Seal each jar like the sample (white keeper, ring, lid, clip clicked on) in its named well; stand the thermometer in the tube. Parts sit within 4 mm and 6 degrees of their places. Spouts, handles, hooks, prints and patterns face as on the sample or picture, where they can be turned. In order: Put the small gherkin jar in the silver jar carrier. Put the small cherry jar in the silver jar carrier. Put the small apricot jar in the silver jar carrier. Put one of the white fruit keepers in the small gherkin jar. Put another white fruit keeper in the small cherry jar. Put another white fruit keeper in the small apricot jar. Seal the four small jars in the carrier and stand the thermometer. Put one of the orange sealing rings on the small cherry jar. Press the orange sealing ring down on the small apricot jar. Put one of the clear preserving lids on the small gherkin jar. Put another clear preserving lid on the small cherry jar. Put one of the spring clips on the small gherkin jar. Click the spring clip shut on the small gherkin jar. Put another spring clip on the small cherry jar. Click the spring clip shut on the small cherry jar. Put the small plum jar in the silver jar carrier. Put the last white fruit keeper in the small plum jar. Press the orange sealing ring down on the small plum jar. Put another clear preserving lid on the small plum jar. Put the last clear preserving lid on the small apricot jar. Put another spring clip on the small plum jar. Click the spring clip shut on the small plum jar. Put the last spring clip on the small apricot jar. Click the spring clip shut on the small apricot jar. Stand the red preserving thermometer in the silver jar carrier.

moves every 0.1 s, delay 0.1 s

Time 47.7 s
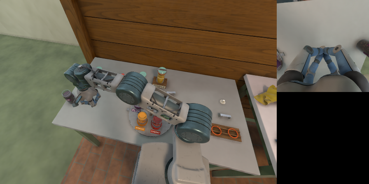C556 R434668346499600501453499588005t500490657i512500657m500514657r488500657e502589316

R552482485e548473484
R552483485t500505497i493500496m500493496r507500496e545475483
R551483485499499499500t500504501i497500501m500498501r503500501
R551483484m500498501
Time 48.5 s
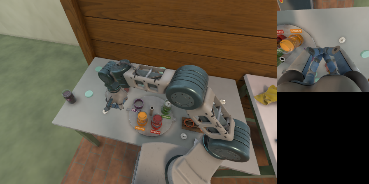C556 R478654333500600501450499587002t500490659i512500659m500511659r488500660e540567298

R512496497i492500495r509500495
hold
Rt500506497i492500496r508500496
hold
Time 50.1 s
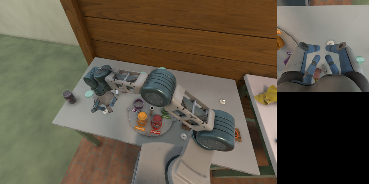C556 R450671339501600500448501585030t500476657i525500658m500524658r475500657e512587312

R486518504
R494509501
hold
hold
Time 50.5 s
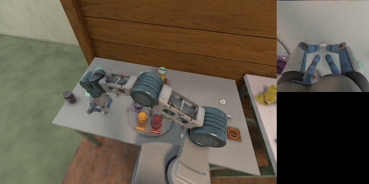C556 R445677341500600499447501585030t500476657i525500658m500524658r475500657e508590314

R501506501t500502500i497500500m500497500r502500500
R501512501t500505500i495500500m500495500r505500500
R501514501i495500500m500495500r505500500
R501512500t500505500i495500500m500495500r505500500
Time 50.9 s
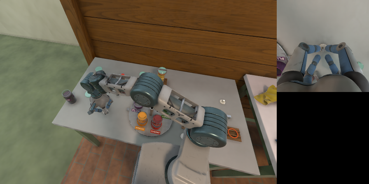C556 R445680341500600500447500585023t500479657i522500658m500521658r478500658e508592314

R500508500t500505500i495500500m500495500r505500500
Rt500505500i495500500m500495500r505500500
Rt500505500i495500500m500495500r505500500
Rt500505500i494500500m500495500r505500500
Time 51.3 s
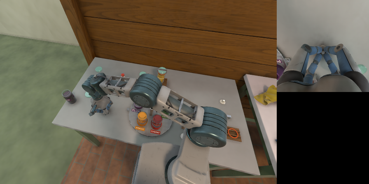C556 R445683341500600500447500585012t500485658i516500658m500516658r483500658e507593314

Rt500505500i494500500m500495500r505500500
R501498500t500500499i499500500m500499500r505500500
R501489500t500503498i495500497m500494497r504500498
R503478499t500506496i491500494m500490494r508500495
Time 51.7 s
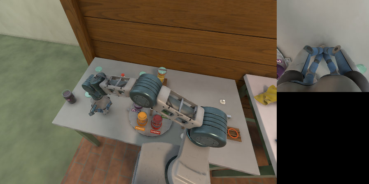C556 R445682341500600500447500585008t500487658i514500659m500514659r487500659e508592314

R509464497e514483494
R518457495i492500496
R530458492t500505498m500492496
R539464489
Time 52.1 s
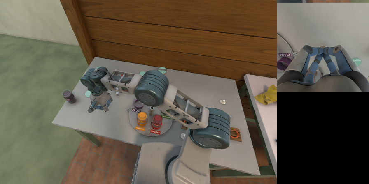C556 R451667340499600500447500585006t500488657i513500657m500513657r487500657e517582310

R547472487
R550479486
R552484485
R553485485e543477475
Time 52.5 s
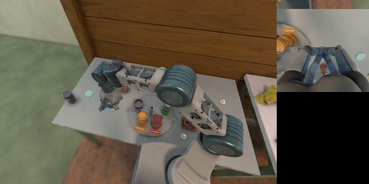C556 R470656334499600500447499585006t500488657i513500657m500513658r488500657e535569301

R553485485
R553485485e541474476
R553486486e541471479
R553487486e541474478
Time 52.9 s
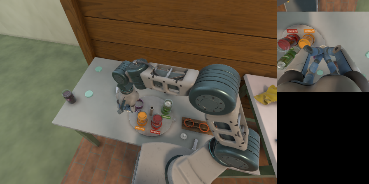C556 R492650328499600500447499585006t500488657i513500657m500513658r488500657e553558291

R553487485e540478477
R553489484e539482474
R552497486
R548506487
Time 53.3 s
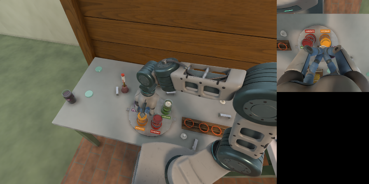C556 R515645322499600500447499585006t500488657i513500657m500513658r488500657e570551280

R533515491
R518520495500500499500
R507515499e501500504
Re501499504
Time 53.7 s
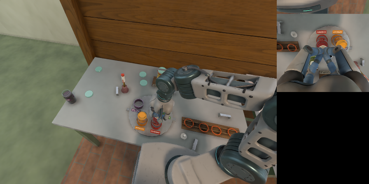C556 R527651319500600500447500585006t500488657i513500657m500513658r488500657e574550277

hold
hold
hold
hold
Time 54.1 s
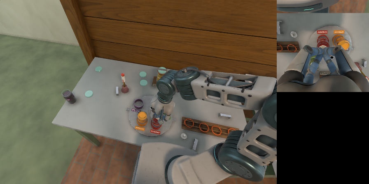C556 R527652319500600500447500585006t500488657i513500657m500513658r488500657e574550277

R499501500
hold
hold
hold
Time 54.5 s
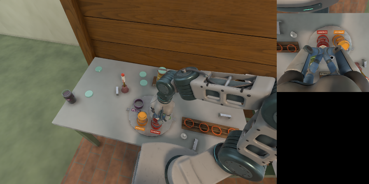C556 R527652319500600500447500585006t500488657i513500657m500513658r488500657e573550278

R500503500
R500507500
R500509500
R500510500
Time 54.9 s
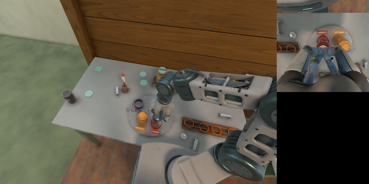C556 R527654319500600500447500585006t500488657i513500657m500513658r488500657e572550278

R501510500
R500508500
R500504500
hold
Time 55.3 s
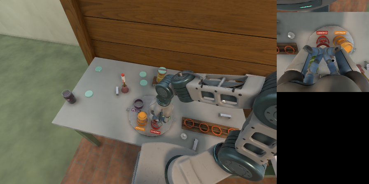C556 R527657319500600500447500585006t500488657i513500657m500513658r488500657e571550280

hold
Rt500503499i493500497m501494497r505500498
R500499500t500501499i498500499m500498499r502500499
R500497500t500499500i501500500m500501500r499500500
R501495500t500497500i503500500m500503500r497500500
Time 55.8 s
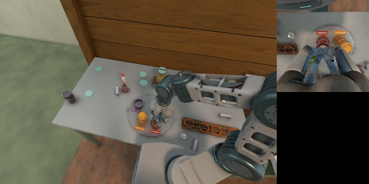C556 R527657319500600500447500585006t500488657i513500658m500513658r487500657e571550280

R505489502t500495500i505500500m500505500r495500500
R511484504t500489500i511500500m500511500r489500500
R526488509i509500500m500509500r491500500
R540495513
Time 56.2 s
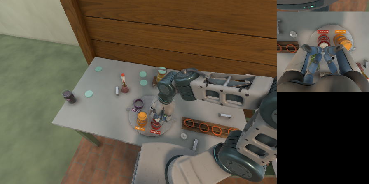C556 R530652320500600500447500585023t500479657i521500658m500521658r480500657e576549277

R548502516
R549507517
R549510517
R549510517
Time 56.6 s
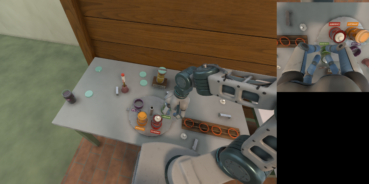C556 R550654327500600500447500585030t500476657i524500658m500525658r476500657e581549275

R549510517
R549510517
R549510517
R549509517
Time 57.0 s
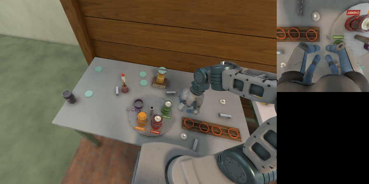C556 R571658334500600500447500585030t500476657i524500658m500525658r476500657e585551278

R549510517
R549510517
R549510517e516511515
R549510517e518514516
